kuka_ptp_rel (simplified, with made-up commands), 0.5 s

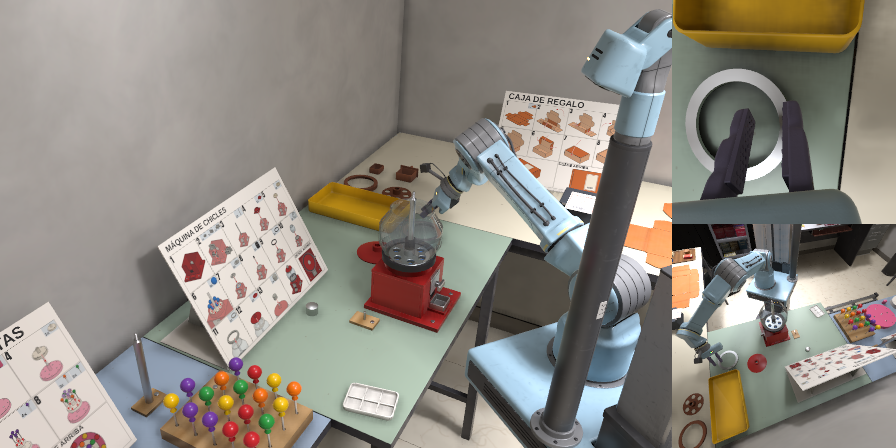R joints -12 63 -40 81 70 76 40, 731 -2 53, 38 52 -76, 80 -60 -1, 24. Torso joints 510. Base. Camera -616 843 918, 80 -33 -50, -38 -92 0

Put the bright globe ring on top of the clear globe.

PTP_REL {A1 1.14, A2 2.74, A3 1.53, A4 -0.56, A5 2.30, A6 -1.34, A7 -2.06}
